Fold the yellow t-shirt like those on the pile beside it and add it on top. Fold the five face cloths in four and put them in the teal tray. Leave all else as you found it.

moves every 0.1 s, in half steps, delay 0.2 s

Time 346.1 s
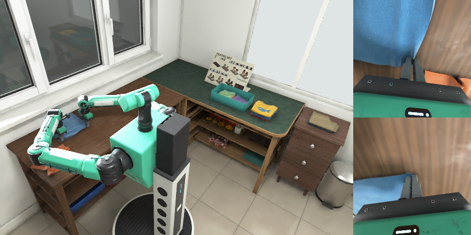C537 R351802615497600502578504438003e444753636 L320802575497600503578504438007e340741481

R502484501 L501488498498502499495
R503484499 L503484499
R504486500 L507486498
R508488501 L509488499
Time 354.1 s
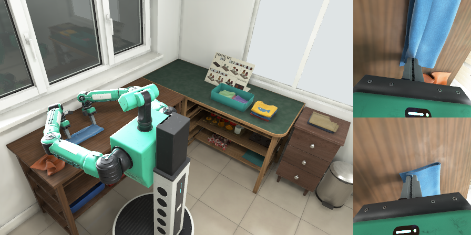C537 R364798616530593477573463443003e441741637 L333798576529593476573462443003e348741501

R503488497 L504490495502500501500
R504478495499500502500 L505480493
R507464492501500503500 L508466490504500501500
R513456490503500503500 L511458487503500503500
R517452485504500506500 L517454485505500504500
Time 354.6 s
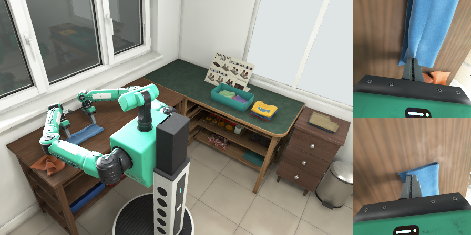C537 R365794616528593478573464443003e443739638 L334794575529593478574464443003e346739498

R520452482504500506500 L519452484504500506500e486476469
R523454481504500506500 L523452479504500506500e485474466
R526454478504500506500 L528454479506500507500e484476464
R531458476504500506500 L531460476506500507500
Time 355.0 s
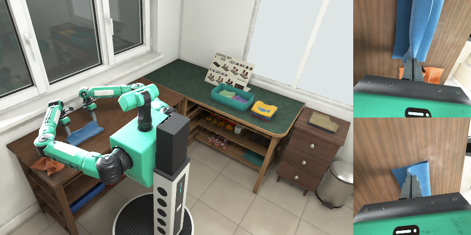C537 R368785613525595481575469442003e448735641 L337786573524595481575469442003e342734490

R534466473506500507500 L534466473504500506500
R538474470506500507500 L540474470504500506500
R544484466504500506500 L543482467506500507500
R544488466504500506500 L544486466506500507500
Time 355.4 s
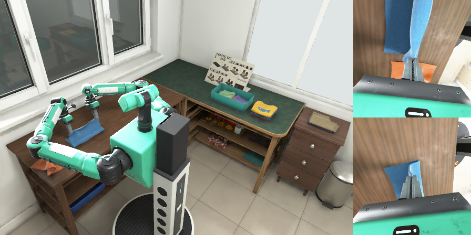C537 R376777607519597485577476440003e454731645 L345777567519597485577476440003e339730481

R538490470504500506500 L538490468505500504500
R518498486 L519500484502500501500
R496508505497500497500 L494510504497500497500
R473522519494500493500 L474520522494500493500
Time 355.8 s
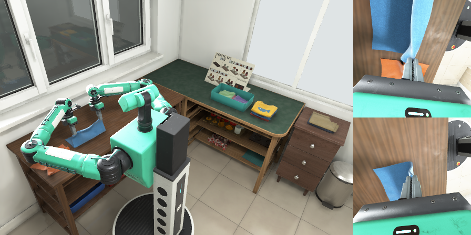C537 R383775601515598488577481440003e459731648 L352775561515598489577481440003e337731474

R463530528495500491500 L463530528495500491500
R463532528495500491500 L462534526494500493500
R467532524494500493500 L467532524494500493500e515514544
R472534521494500493500 L472534521494500493500e516510543
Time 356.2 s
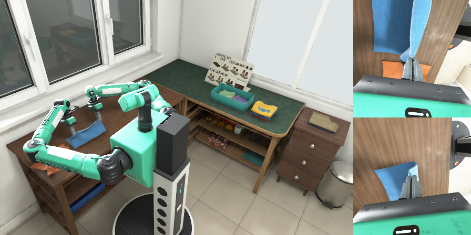C537 R377781606521596484576474441003e453734645 L346781566521597484576474441003e339734481

R475536520496500494500 L473536519494500493500
R475538520496500494500 L473536519496500494500
R475534520496500494500 L476534518496500494500
R476534516496500494500 L476536516496500494500
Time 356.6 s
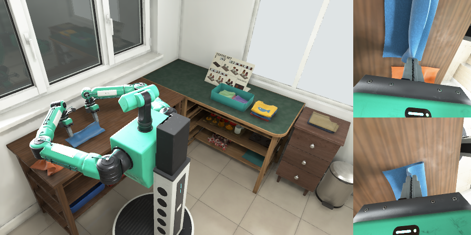C537 R370789611526594479574467442003e448738641 L339789571526594480574467442003e343737490

R479532515 L479534515
R484524513499500497500 L485524511498500499500
R491514507 L491514507
R497506501 L497506503500500500500
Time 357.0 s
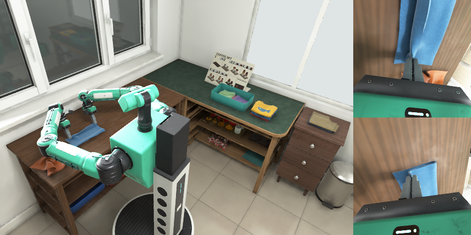C537 R365796615529593477573463443003e442741637 L334796575530593478573463443003e346740498

hold
R501498498
L501498496
hold
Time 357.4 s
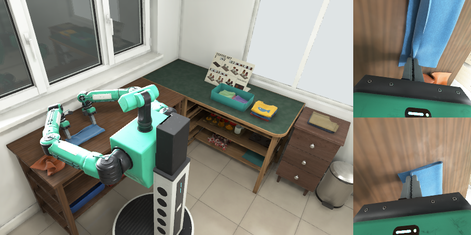C537 R364798616529593477573462443003e442742637 L333798576530593477573463443003e347741499

R498498499 L501500498
R495498502 L499500497
R492500503 L499502497
R492502503
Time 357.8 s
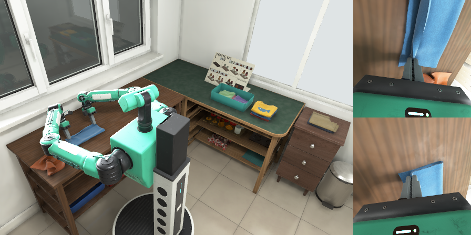C537 R364798616530593477573462443003e441742636 L333798576530593477573463443003e347741499

hold
hold
hold
R500496500500500500510 L499498497500500500510
R499496502500500500513 L498498499500500500513
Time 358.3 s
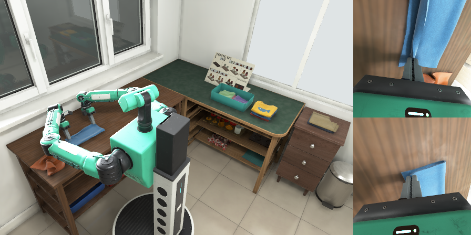C537 R362798617530593477573462443003e440742635 L333798576530593477573463443003e347741499

R499496504 L497498501
R499494504502498501500 L497494503
R495476502503496503500 L495474502499500502500
R493456502502492505504 L495454502503502503500
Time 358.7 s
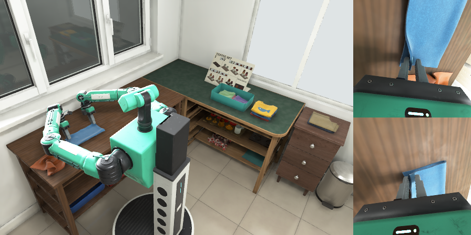C537 R362798618529593477573463443016e439742635 L332798576530593477573462443016e348741501

R497452497505484510500 L496448494506500507500
R501462487508478514504 L497456481508500512503e479474466
R504470480509474516500 L496462471508500512500e476474447
R501472475509472516503 L497464464508500512500
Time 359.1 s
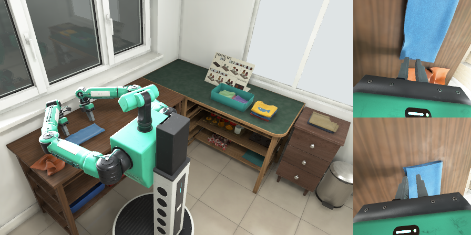C537 R361789618525595483582470451024e441736636 L330789575525595480575468442019e345736496

R501474475509474516500 L498468461508500512500
R502478473507474516504 L499468459511500511500
R502486473507474516500 L499470459511500511500
R497490475507472516503 L498472461509500510500
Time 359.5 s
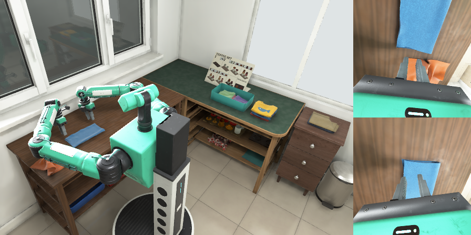C537 R361784612515599494593484467031e444733639 L329782568516598487577480440019e339731482

R498494478504470512500 L498472461505500509500
R499498480500470506503 L499472463
R499500480499470502500 L501472466501500503500
R499500480499468502504 L501474466503500503500
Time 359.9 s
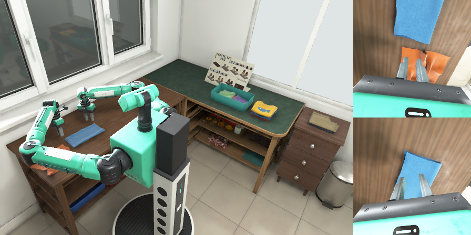C537 R360783608507600499599493488037e445732640 L329776559510599492578487439019e336729471

R500498478499468502500 L499474463
R500498478499468502503 L499474463501500503500e497488464
R497500480499468504500 L501476464501500503500e497486469
R497500480499468504503 L499476463503500503500e497490469
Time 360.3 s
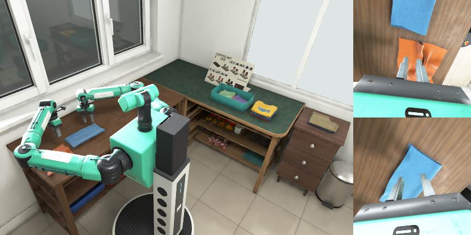C537 R360784603506600500599494516044e443733639 L328770551507600494578491439019e335726462

R497500480499468502500 L499478465e499494465
R497502481499468502503 L499478463501500503500
R497504481499468502500 L499478463503500503500
R498504482499468502504 L499478465503500503500
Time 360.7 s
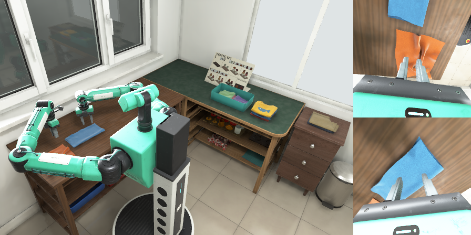C537 R359784599504600500593496536050e442733637 L328766544505600495579493438019e335724454

R497504481499468504500 L499480463501500503500
R494506483499468504503 L499480463501500503500
R494506483499468502500 L499482463503500503500
R496508483499468502500 L501484464503500503500
